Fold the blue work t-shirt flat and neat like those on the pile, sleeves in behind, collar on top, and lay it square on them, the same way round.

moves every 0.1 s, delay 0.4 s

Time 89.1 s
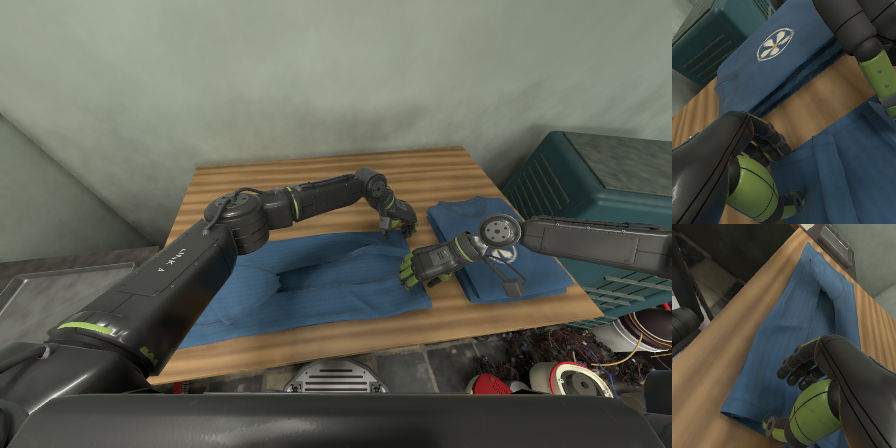C552 R551632308500600499401500490042t515518624i521575626m504575625r488576621l472577609e624547272 L543632350500600500401500488042t515482624i521425626m504424625r487425621l472423609e456572310 E500552

hold
hold
hold
hold
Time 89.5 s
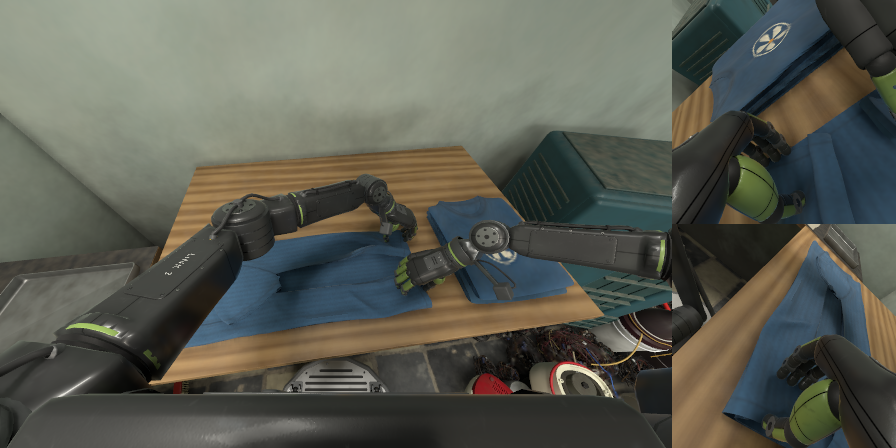C552 R550636308500600500401499488042t515518624i521575626m504575625r488576621l472577609e622549274 L544635350500600500401500488042t515482624i521425626m504424625r487425621l472423609e457574309 E500552

L498498499
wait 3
R499500498 L499499499
R497502498 L499502499
R495503497 L499504499
R495504498 L499505499
R496504498 L498505498
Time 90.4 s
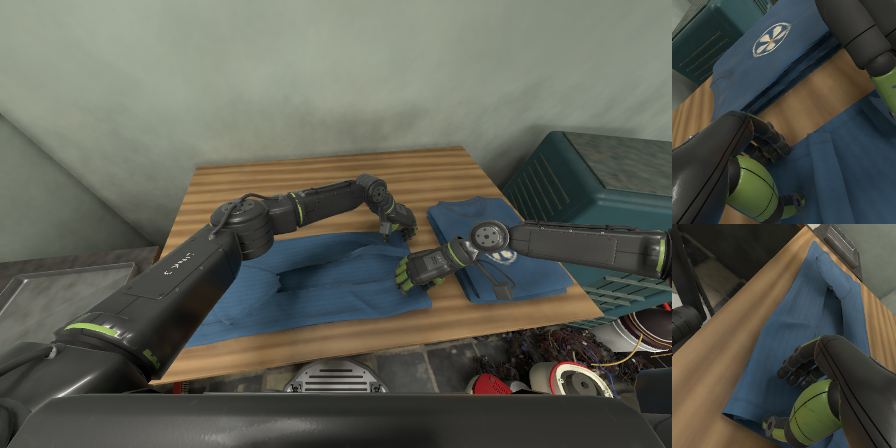C552 R550636308500600500401499488042t515518624i521575626m504575625r488576621l472577609e622549274 L544635350500600500401500488042t515482624i521425626m504424625r487425621l472423609e457574309 E500552

R498503498 L498504498
R499502499 L499502499
R499501499 L499502499t500499500
R499501499
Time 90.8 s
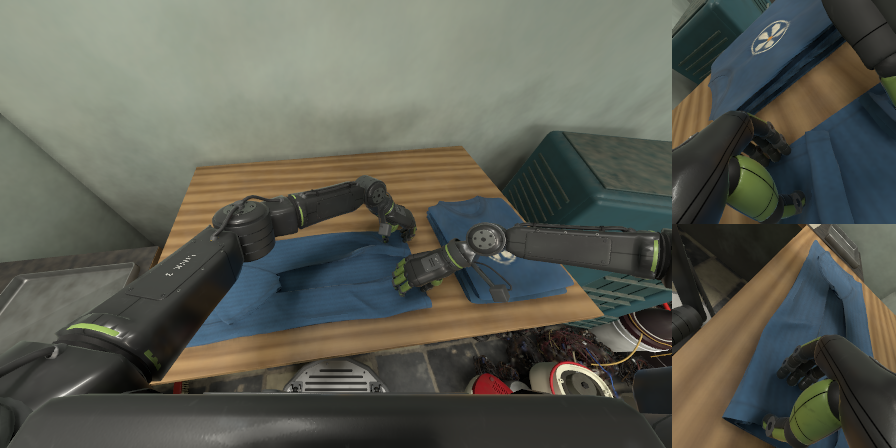C552 R548638307500600500401500488042t515518624i521575626m504575625r488576621l472577609e622550275 L544637350500600500401500488042t515482624i521425626m504425625r487425621l472423609e458575309 E500552

R499502499
R499502500 L498502499i501499499
R499502500
R499502499t499500500 Lt499499500
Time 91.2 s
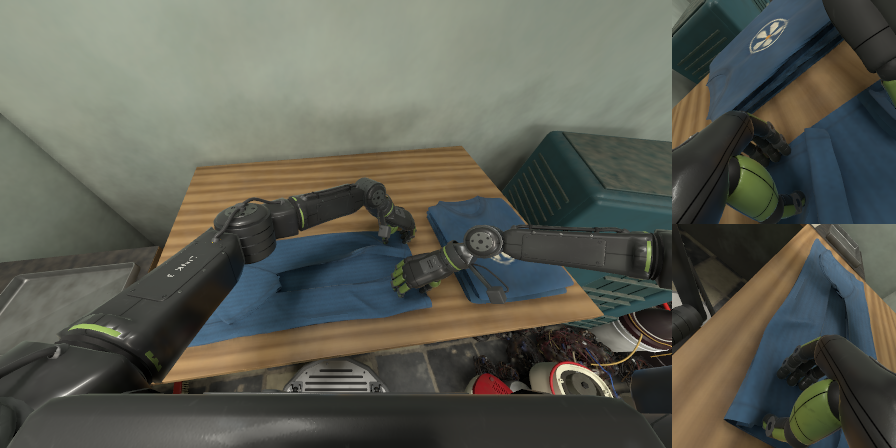C552 R548640307500600500401500488042t515518624i521575626m504575625r488576621l472577609e621550276 L544638350500600500401500488042t515482624i521425626m504425625r487425621l472423609e458576309 E500552

hold
L499502499m501500501
Lt500499500i500500501
hold
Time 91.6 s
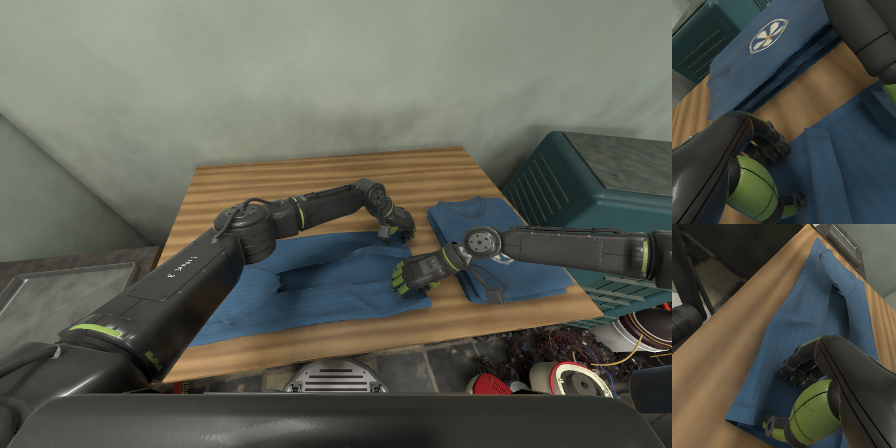C552 R548641307500600500401500488042t516518624i521575626m504575625r488576621l472577609e621551276 L544638351500600501401500488042t515482624i521425625m504425625r487425621l472423609e458576309 E500552

Lm500499501
Ri500500499m500501500
Rt499504500i500496500m500497500r500497500l500497500 Lt500496500i500503500m500503501r500503500l501504500
R498501499t499505500i500495500m500495500r500496500l500495500 L497503499t500495500i500505500m500505500r500505500l501505500
R497501499i500496500 L496503499i500505500l500505500
R497501499t500505500i500495500m500495500r500496500l500495500 L494502499t500495500i500505500m500505500r500504500l500505500
R496502499t500505500i500495500m500495500r500496500l500495500 L494502498t500495500i500505500m500505500r500504500l500505500
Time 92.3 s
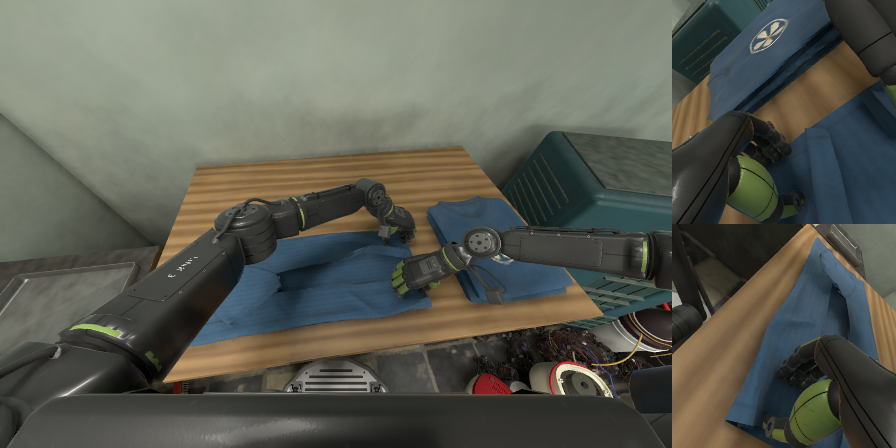C552 R548641307500600500401500488042t516518624i521575625m504575625r488576621l472577609e621551277 L544638351501600501401501488041t515482624i521425625m504426625r487425621l472423609e458576309 E500552

R496501498t500505500m500495500r500496500l500495500 L494503498i500506500r500504500l500505500
R497501498t500505500i500495500m500495500r500496500l500495500 L495503499t500495500i500506500m500505500r500504500l500505500
R497502498t500506500i500495500m500495500r500496500l500495500 L495502499t501495500i500506500m500504500r500504500l500505500
R497502498t500506500i500495500m500495500r500496500l500494500 L494502499t501495500i500506500m500504501r500504500l500505500
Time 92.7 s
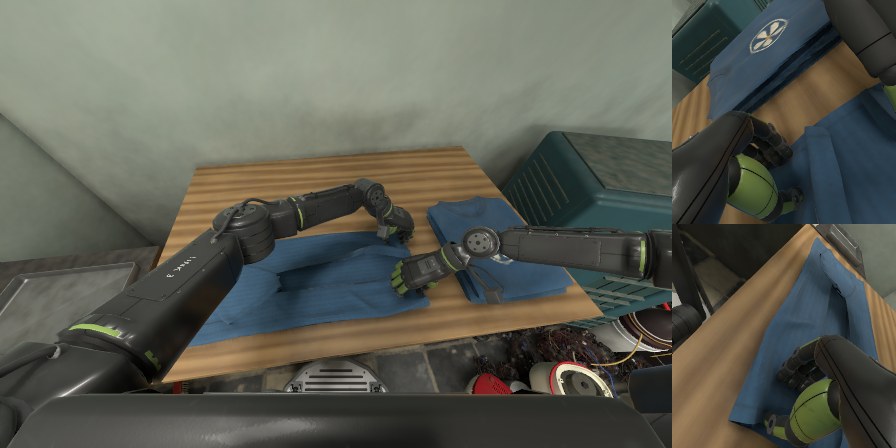C552 R547640307500600500401500488033t515521625i521570625m504569625r488571621l472571609e621551277 L543638351501600501401501488031t515477624i521430626m504431625r487430621l472429609e457576309 E500552

R496501498t500507500i500494500m500495500r500496500l501494500 L494503499t501495500i500506500m500504501r500504500l500505500
R496502498t501507500i500494500m500495500r500496500l501494500 L495503499t500495500i500507500m500504501r500504500l500505500
R497502499t501507500i500494500m500495500r500496500l500494500 L495503498t500494500i500507500m500505500r500504500l500505500
R497502498t501508499i500493499m500495500r500496500l500495500 L494503498t500494499i500508499m500506499r500504500l500505500
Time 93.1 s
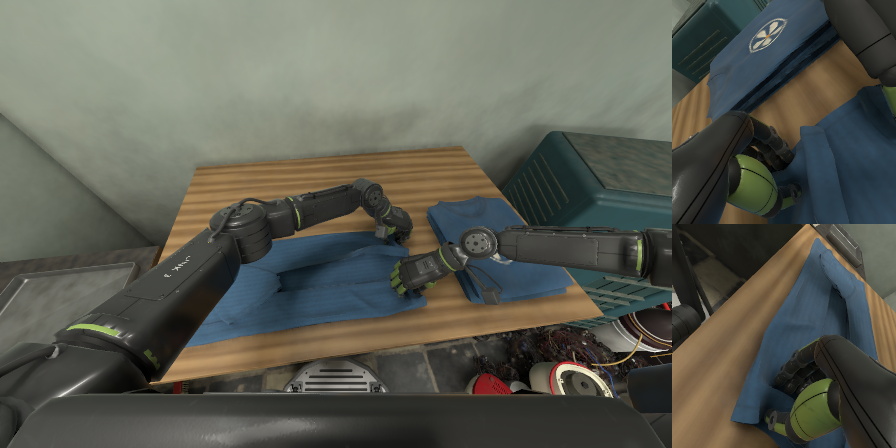C552 R546640307500600500401500488024t514525625i521564626m504564625r488566621l472565609e620551278 L542638350501600501401501488020t515472625i521437626m504437625r487435621l472435609e456576309 E500552

R496502498t501503499i500493499m500495500r500496500l500495500 L494503499t500493500i500509499m500506500r500504500l500505500
R496502498i500493500m500494500r500496500l500494500 L494503499t500493500i500509499m500505500r500504500l500505500
Ri500494500m500494500r500496500l500494500 Li499503499m500505500r500505500l500505500
Ri500494499m500494500r500496500 Lt501496499m500506500r500505500l501505500
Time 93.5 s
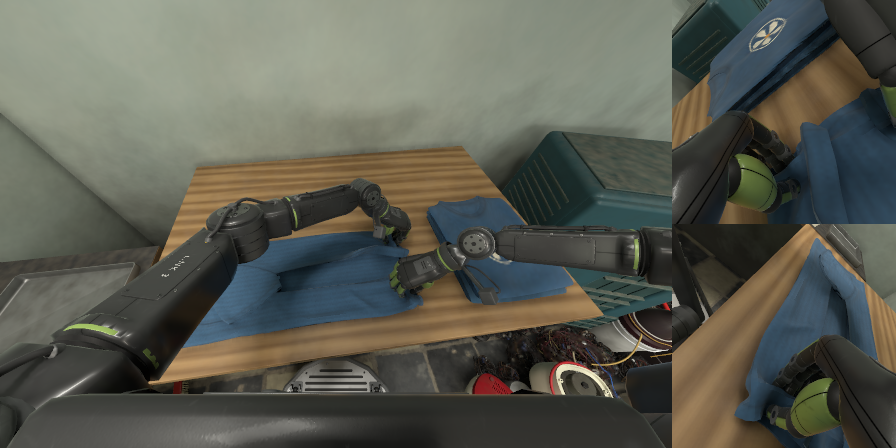C552 R545640307500600500401500488013t514530625i521558626m504558625r488561621l472557609e620551279 L541638350501600501401501488011t515468625i521442627m504442626r487440621l472441609e455576309 E500552

R499501499i500494498m500494499r500496500 Lm500504499r500505500l501504500
Rt501510498m500497498r500491500 L497503500t503479493i499512496m500505497r500507500
R500502499t503528491i498487495m501494496 Lt505463484i498521492m500508495
Rt506543480i497480490m501490494 L497502500t508451471i497528486m501512492
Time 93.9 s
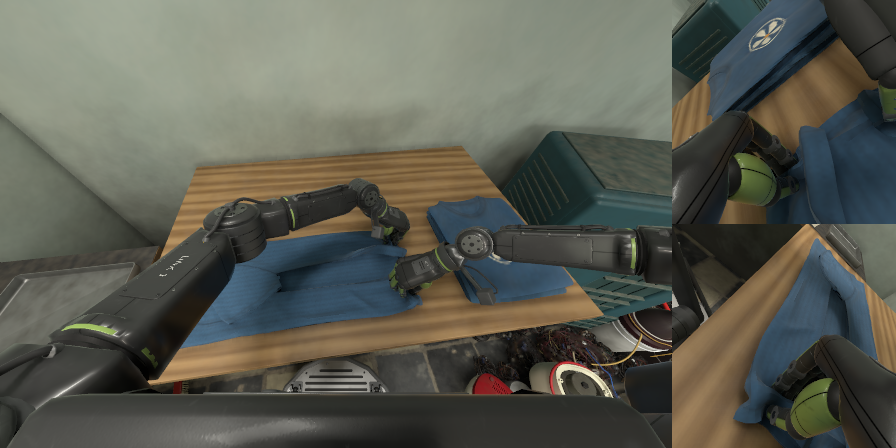C552 R544640307500600500401500488009t514529625i521552626m504553626r488556621l472551610e620551279 L540638350501600500401501488005t514466626i522446627m504445626r487445621l472448609e453576309 E500552

Rt507548474i497476487m501488493 Li497528486
Lt508452471
Ri497475486m501487492 Lm499513493
Rt508546474m500485492 Li497528485m498514493
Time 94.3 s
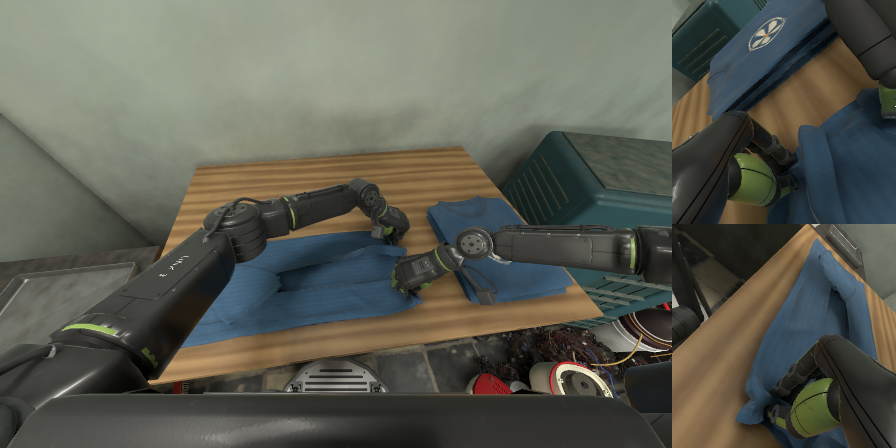C552 R544640307500600500401500488003t514531625i519548625m504550625r488548622l472549609e619551279 L540638350500600500401500488002t514464625i522447626m504447626r487452622l473451609e453576309 E500552

L498502499
Lt508452471i497529485
hold
hold
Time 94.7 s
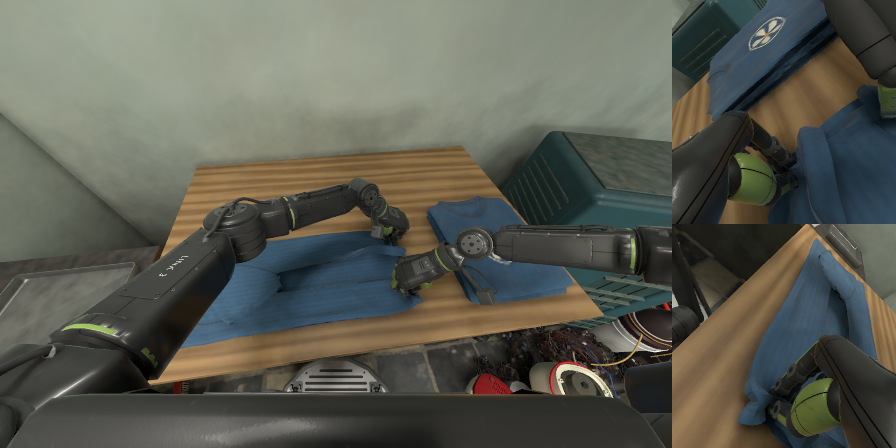C552 R544640307500600500401500488001t514533624i521548625m506551625r488548622l472549609e620551279 L540638350500600500401500488001t514463625i521447626m506446625r487452622l473451609e453576309 E500552

hold
R499497498 L496498499m504514493
R497492498500500499500 L495493499
R495487498 L494488499t508452471
R493484497 L494484499
R493481497m500484491 L491481498
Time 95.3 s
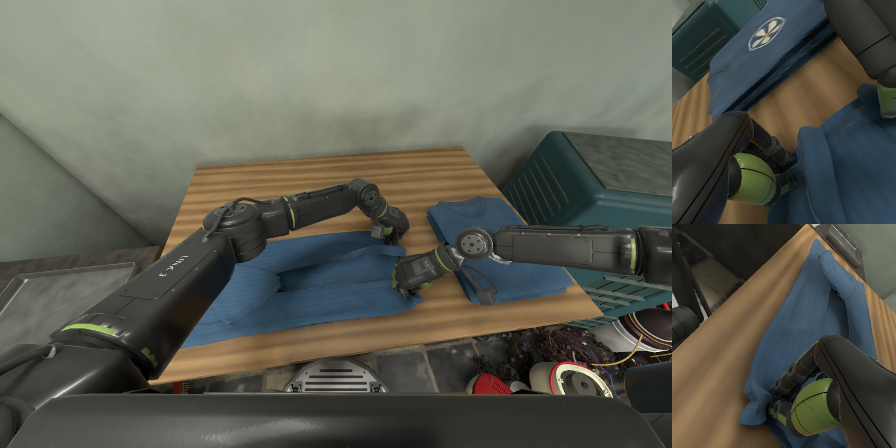C552 R544640307499600500401499488001t514533624i521548625m505551626r488548622l472549609e620551279 L540638350500600500401500488001t513463625i521447627m501447625r487452622l473451609e453576309 E500552

R491479497 L490479498
R489477498 L489476498
R487475497t508545475 L487475498499500500500
R485473496e496487505 L485473498
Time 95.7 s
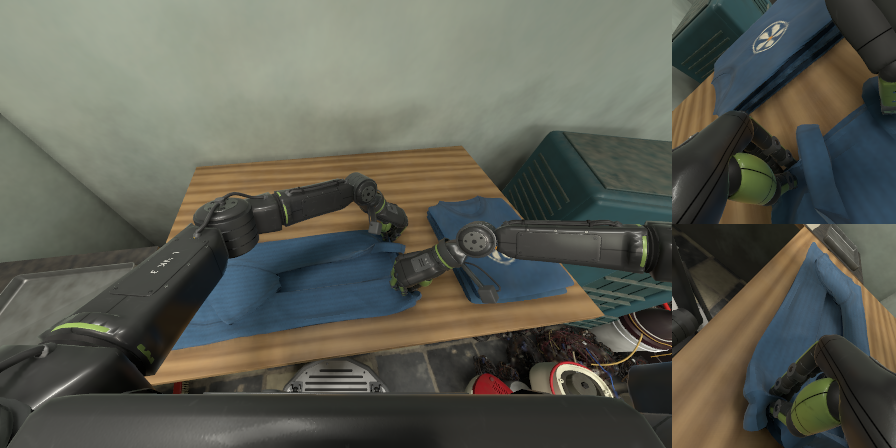C552 R542635306500600500401500488001t514534624i521548625m505551626r488547622l472549609e620549278 L537633349500600500401500488001t513462625i521446627m501447626r487452622l473451609e450574310 E500552

R483472496e495483507 L482472497
R479470496m502483491 L478469496e478482504
R475469495t508545474 L475469496
R472468495 L473468496
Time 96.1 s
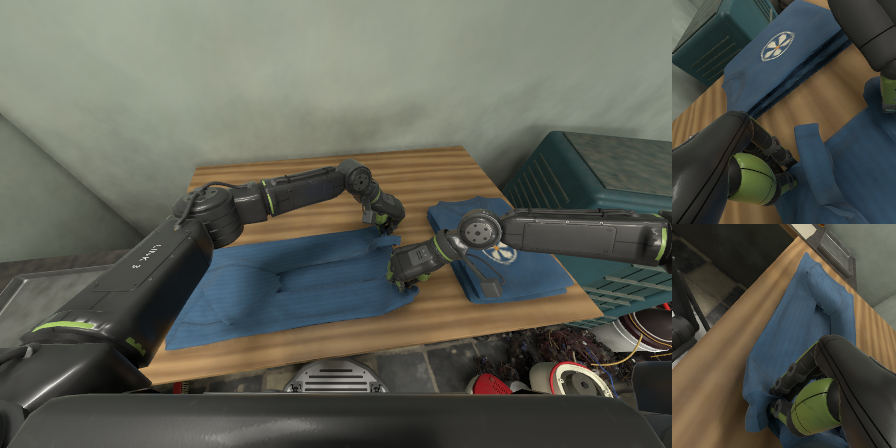C552 R538625305500600500401500488000t513535624i521548625m503551626r488547621l472549609e620545279 L533623349500600500401500488001t513462625i521446627m501447626r487452622l473451609e443570312 E500552

R471468495 L471468496
R470470494 L470469496
R470473494 L470472495
R472475495e479480516 L471475495
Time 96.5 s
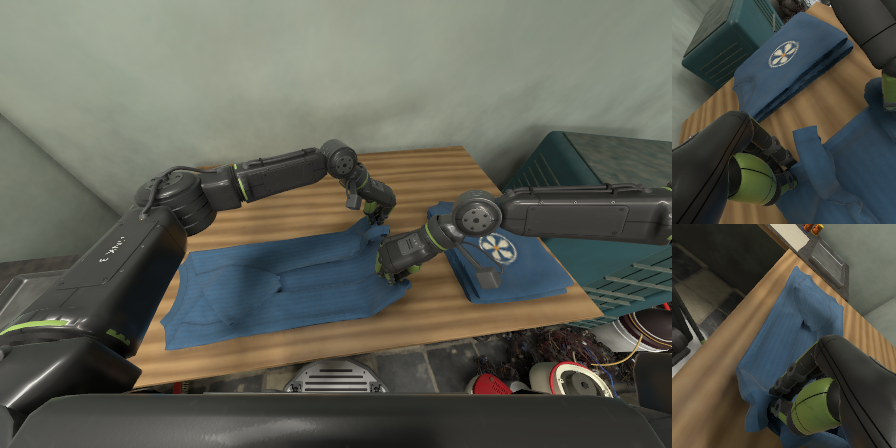C552 R528612304500600500401500488000t513535624i521548625m504551627r488547621l472549609e617538283 L523611347500600500401500488001t513462625i521446627m501447626r487452622l473451609e433563313 E500552

R473477495 L473477495
R474479495 L474478496
R475482495 L475481496e480489493
R476483495 L476483496
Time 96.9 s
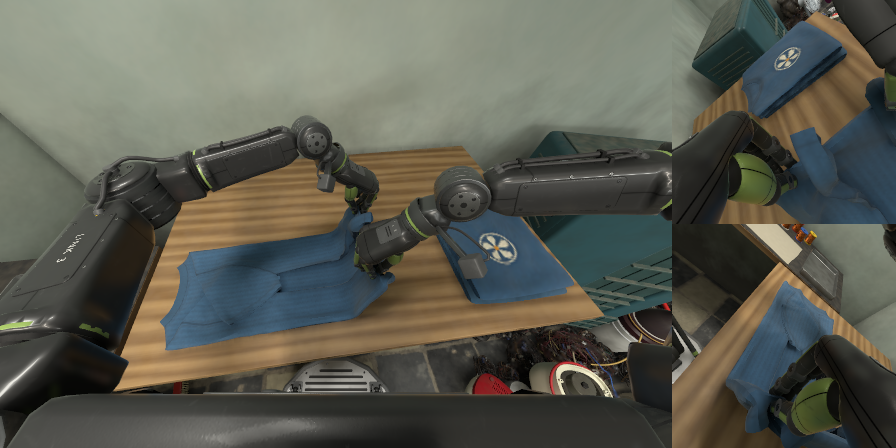C552 R516600302500600500401500488000t513535624i521548625m504551627r488547621l472549609e610531290 L511598346500600500401500488001t513462625i521446627m501447626r487452622l473451609e421557311 E500552

R478485495 L477484496
R480486496 L479486496
R482488496 L482488497
R484490496 L484490497
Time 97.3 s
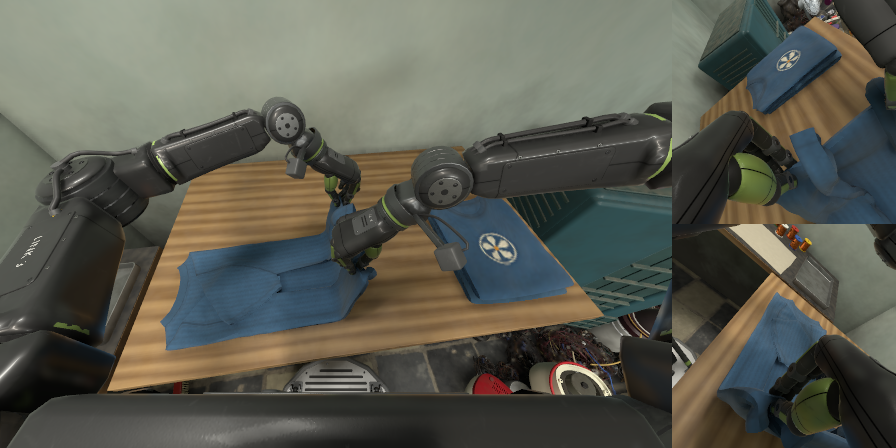C552 R505592301500600500401500488000t513535624i521548625m504551627r488547621l472549609e601523295 L500590344500600500401500488001t513462625i521446627m501447626r487452622l473451609e412553308 E500552

R486492497e485490504 L486492497
R488494498e487491503 L488493497
R491495497e490496503 L490494497
R495496497
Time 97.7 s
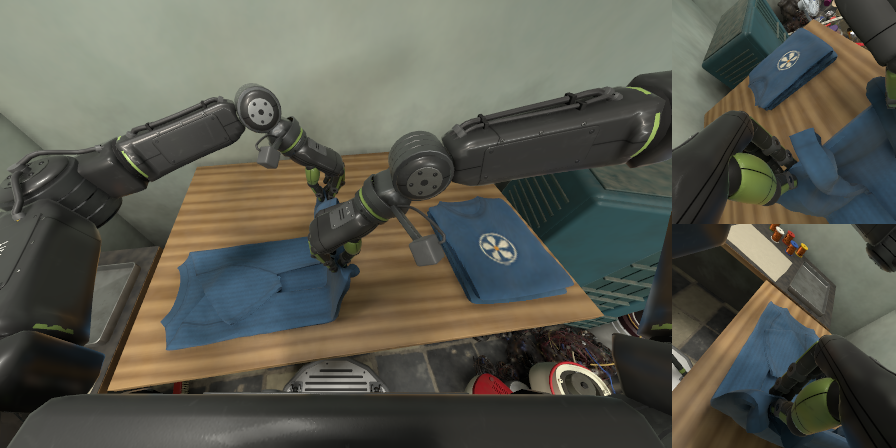C552 R497587299500600500401500488000t513535624i521548625m504551627r488547621l472549609e593518299 L492584343500600500401500488001t513462625i521446627m501447626r487452622l473451609e405550305 E500552

R499498499 L499498499
L501499499500500501500
hold
hold
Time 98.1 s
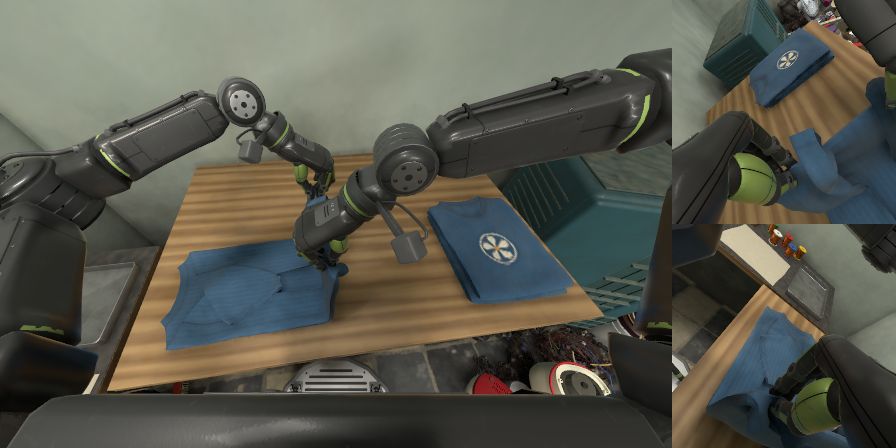C552 R492584299500600500401500488000t513535624i521548625m504551627r488547621l472549609e588514300 L487582342500600500401500488001t513462625i521446627m501447626r487452622l473451609e401550303 E500552

hold
L501500499
R501500498
hold
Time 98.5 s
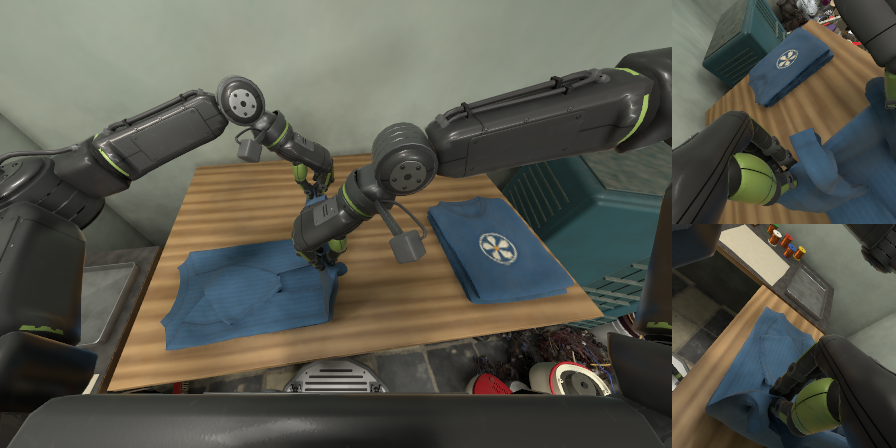C552 R492584299500600500401500488000t513535624i521548625m504551627r488547621l472549609e587514300 L487582342500600499401500488001t513462625i521446627m501447626r487452622l473451609e400549303 E500552

hold
hold
hold
hold
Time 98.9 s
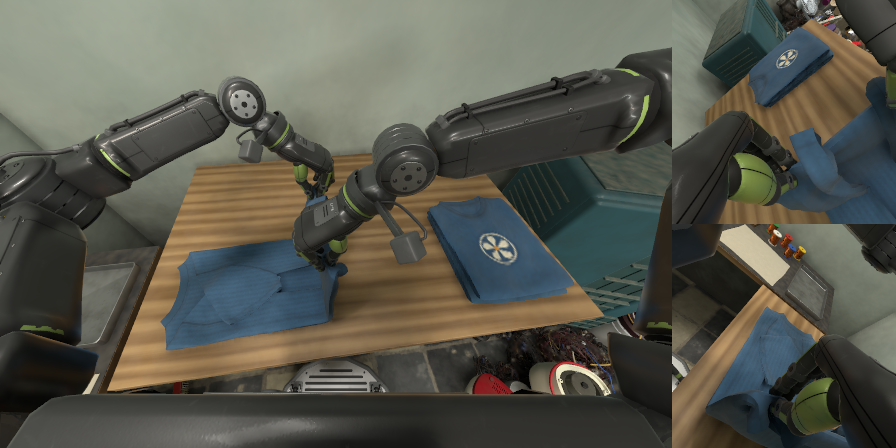C552 R492584299500600500401500488000t513535624i521548625m504551627r488547621l472549609e588514300 L487582342500600499401500488001t513462625i521446627m501447626r487452622l473451609e401549303 E500552

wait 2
B500505502
B498517508
R498499499500500499500 B496531516
B494541521
B494543521
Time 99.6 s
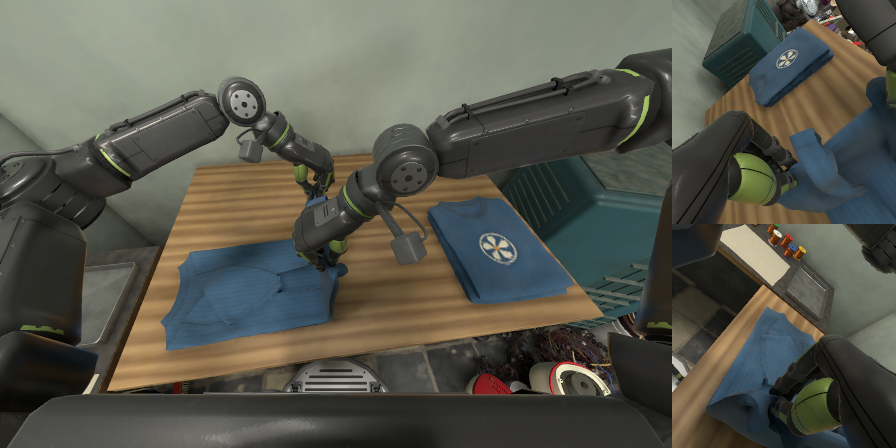C552 R492584299500600500401500488000t513535624i521548625m504552627r488547621l472549609e588515300 L487582342500600499401499488001t513462625i521446627m501447626r487452622l473451609e401549303 E500552

B495538518
B497525512
hold
hold
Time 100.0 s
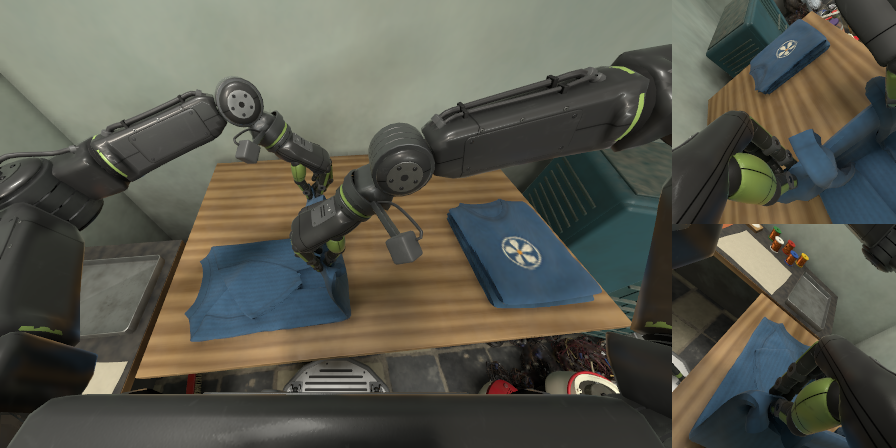C552 R491584298500600500401500488000t513535624i521548625m504552627r488547621l472549609e589514300 L486582342499600499401499488001t513463625i521446627m501447626r487452622l473451609e402549303 E500552

hold
L500499499
hold
hold
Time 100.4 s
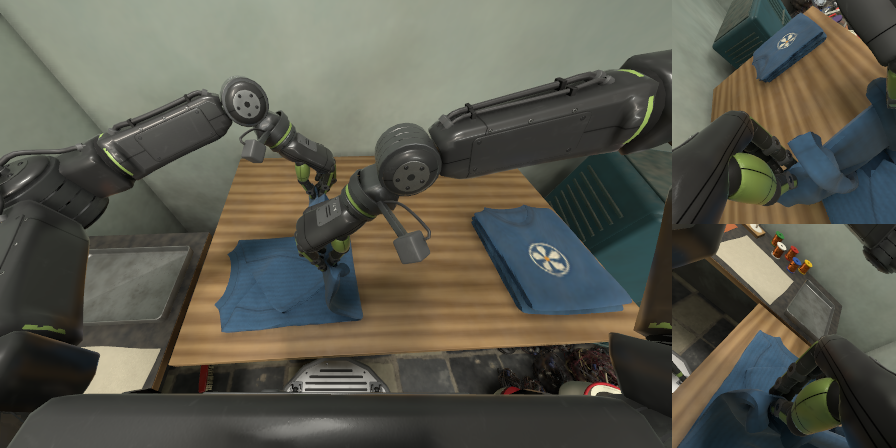C552 R494584299501600500401501488000t513535624i521548625m504552627r488547621l472549609e591515300 L489582342500600499401500488001t513462625i521446627m501447626r487452622l473451609e404549303 E500552

hold
hold
hold
hold
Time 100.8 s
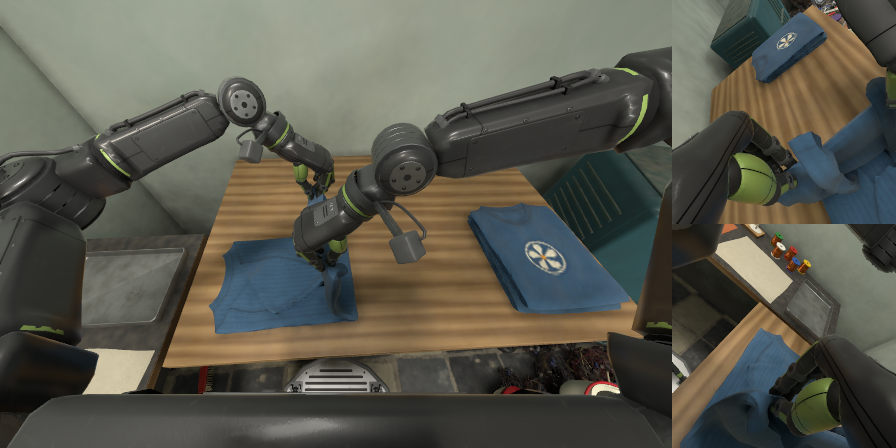C552 R492584299500600500401500488000t513535624i521548625m504552627r488547621l472549609e587514300 L487582342499600499401499488001t513462625i521446627m501447626r487452622l473451609e400549303 E500552

hold
R494501498 L495500499
R488502498 L490502498
R484504498500501501500 L486504498500501501500
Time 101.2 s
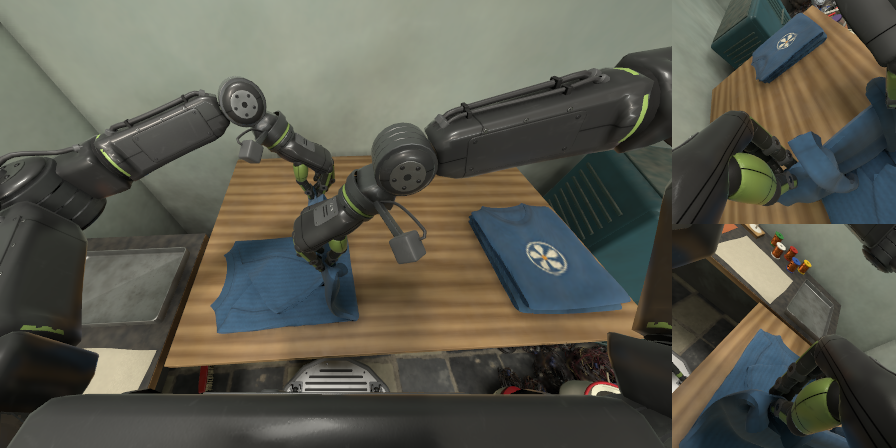C552 R492584299501600500401501488000t513535624i521549625m504552627r488547621l472549609e587514300 L487582342500600499401500488001t513462625i521446627m501447626r487452622l473451609e401549303 E500552

R482505499 L484505499
R480507498500502501500 L483506499500501501500
R478508498 L481507498500502502500
R476509498500502501500e471495507 L479509498500502502500
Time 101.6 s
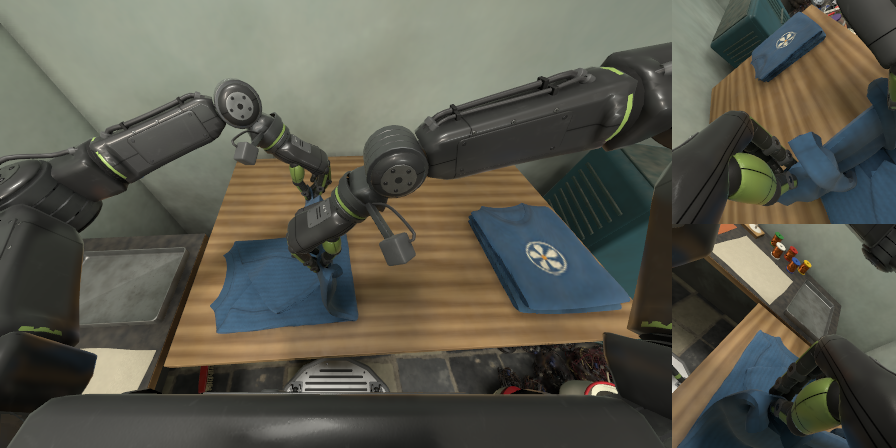C552 R489585299500600500401500488000t513535624i521549625m504552627r488547621l472549609e585514302 L484583342499600499401499488001t513462625i521446627m501447626r487452622l473451609e399550302 E500552

R475511498500502502500e469493505 L478510498500502501500
R474512498501502502500e468496505 L477512497500502501500
R474513497e467500505 L476514497500502502500
R473516497500502502500 L475515498
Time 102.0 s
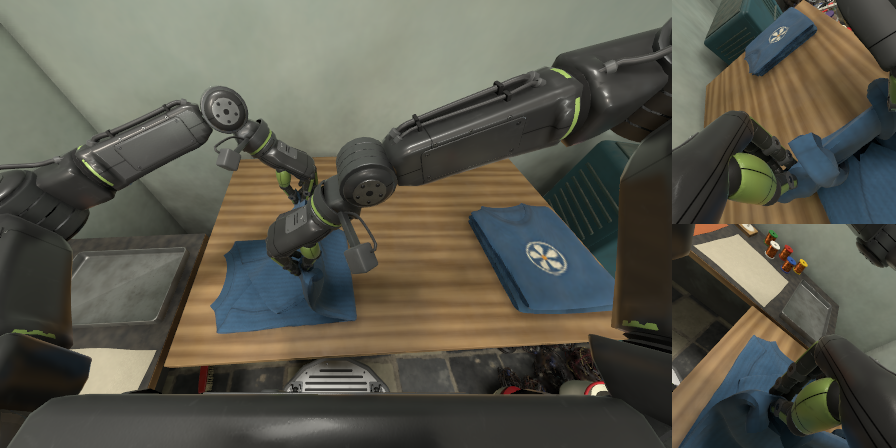C552 R480589298499600499400499490000t513535624i521549625m504552627r488547621l472549609e576513305 L476586342497600500400497491001t513462625i521446627m501447626r487452622l473451609e395552299 E500552

R473517498e469510507 L475517498500501502500
R474519497e473520510 L475519497500501503500
R474521497500500502500e476529511 L474521497500500503500
R475523497e481537512 L475523497500500502500t508452471
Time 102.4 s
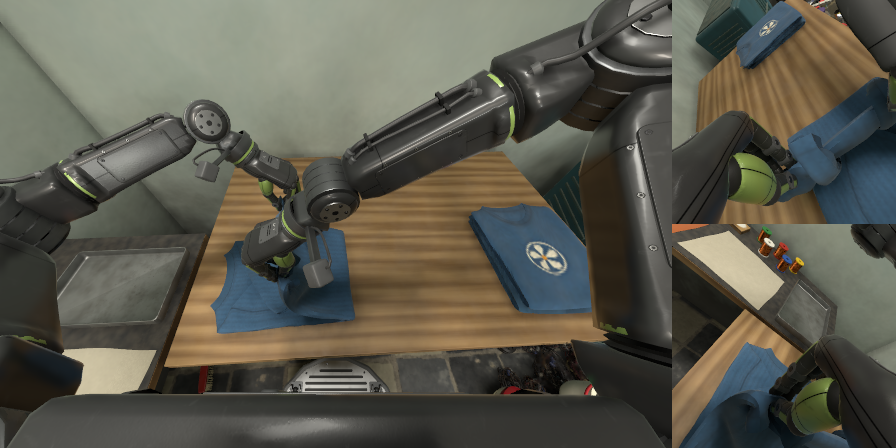C552 R468594298498600500400498493000t513535624i521549625m504552627r488547621l472549609e562511307 L466592341496600500400496494001t513462625i521446627m501447626r487452622l473451609e390554294 E500552

R476523497501500502500e484545512 L476524497500500502500
R478523497501500502500e488547510 L479523497500500502500
R481523498500500502500e490548507 L481523497500500502500
R485522498500500502500e493546504 L484522497500500502500
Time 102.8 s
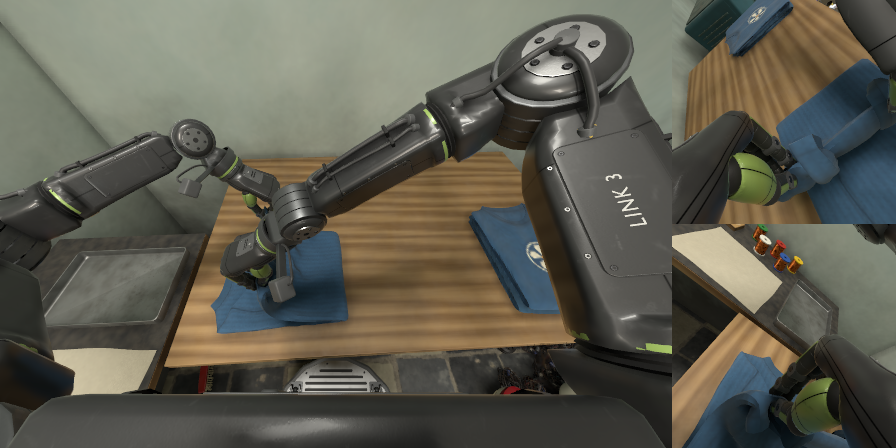C552 R456604297495600499400495494000t512535624i521549625m504552627r488547621l472549609e549518311 L454601340493600500400493494001t513462625i521446627m501446626r487452622l473451609e385556288 E500552

R487521498e493540501 L487521498500500502500e498501497
R489521498501500502500e494536499 L489520498500500502500e498506496
R490519498500500502500e495535497 L490519498e499508497
R491517498500500502500e497533496 L491517498500500501500e499507496
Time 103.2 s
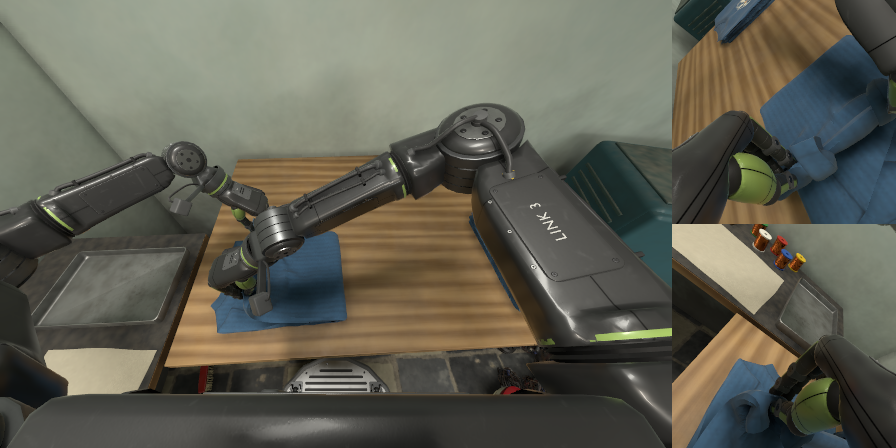C552 R447614296493600499400493494000t512535624i521549625m504552627r488547621l472549609e544538315 L445612340490599499401490494001t513462625i521446627m501446626r487452622l473451609e381560283 E500552

R493516499e497530495 L493516499
R496514499e498525495 L495514498500500502500
R497512499500500501500e499521495 L497512498
R498510499e500516496 L498510499
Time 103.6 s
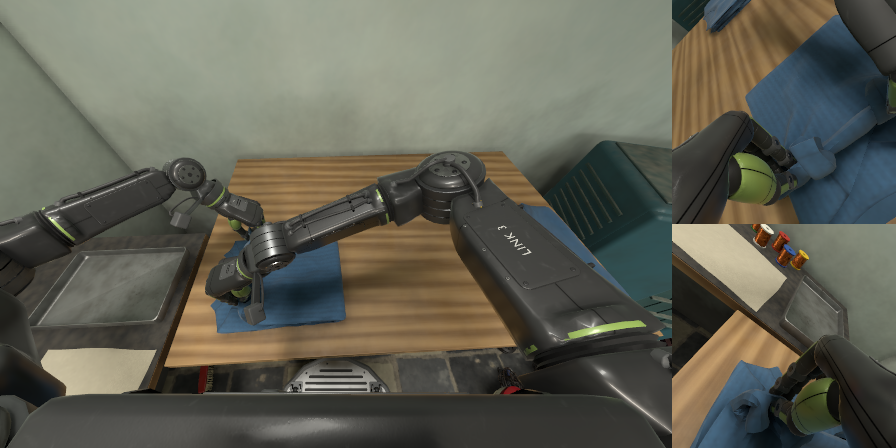C552 R442623296491600499401491494000t512535624i521549625m504552627r488547621l472549609e541554315 L440621339488599499401488494001t513462625i521446627m501446626r487452622l473451609e380562280 E500552

R498508499500500501500e499514496 L499508499
R499504499 L500504498
hold
L500499499
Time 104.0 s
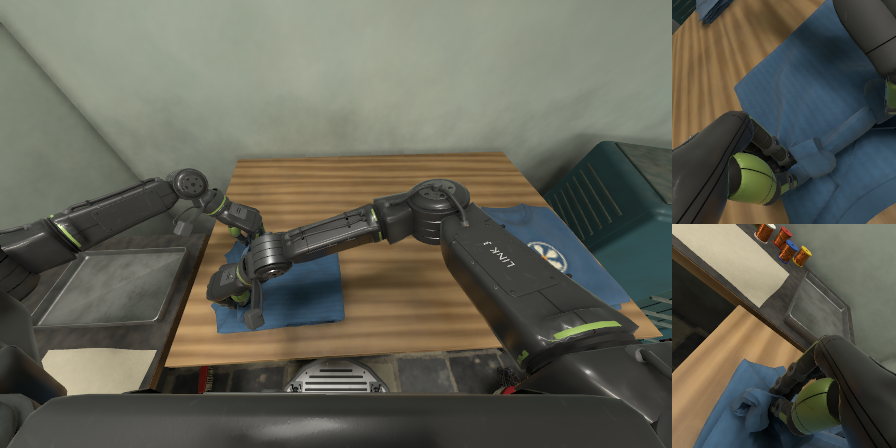C552 R439630296490600499401490494000t512535624i521549625m504552627r488547621l472549609e541566312 L437628339486599499401486494001t513462625i521446627m501446626r487452622l473451609e380564280 E500552

hold
hold
hold
L501499499
R501499499500500501500t508542477i497477487m501484491r500501500l500501500 Lt508454473i497528486m504513493r501500500l499499500
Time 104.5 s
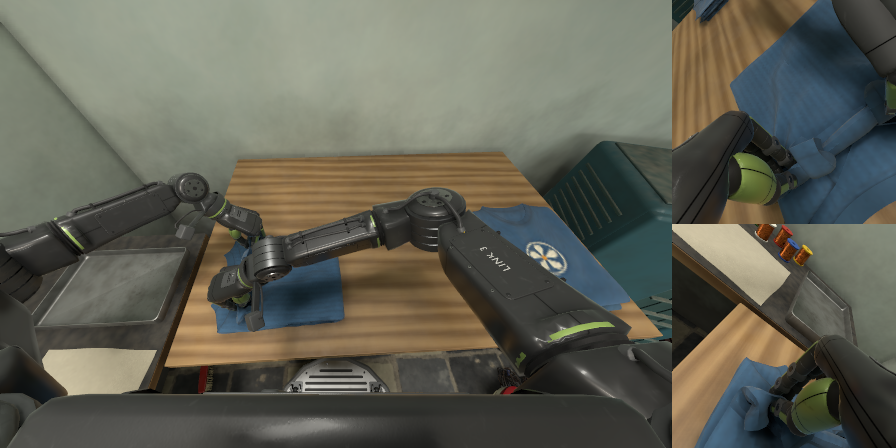C552 R439632296490599499401490494000t512535624i521549625m504552627r488547621l472549609e540569311 L437630339486599499401486494001t513462625i521446627m501446626r487452622l473451609e380565280 E500552

R501500499500500502500t505525489i499494497m500497496r499510501l498509501e503508498 L501501499500500501500t505474488i499512495m503503497r500491501l497491501
R501501499500500503500t503497499i500516501m499517500r499522501l498520501e505512497 L502502499500500502500t502503498i500489500m502488499r499479500l498479501
R501502499500500503500t502483500i500524500m499520498r499525500l500522500e505514496 L502502499500500503500t501519500i499484499m501481500r499476500l500475500
R501502499500500503500t502477502i499523499m500518499r501518500e504515495 L501501499t501523500i499478498m501480499r501482499
R500502499t501481502i499516499m501512499r501510499l501509499e503514495 L499502499500500502500t500521500i499483498r501490499
R497502499500500503500t500493501i500506500m500505500l501507499e501513495 L497502499500500502500t500507500i500492500m501495500l501496499
R496502498500500503500t500500499i500501500e500513494 L496502499500500503500i500499500
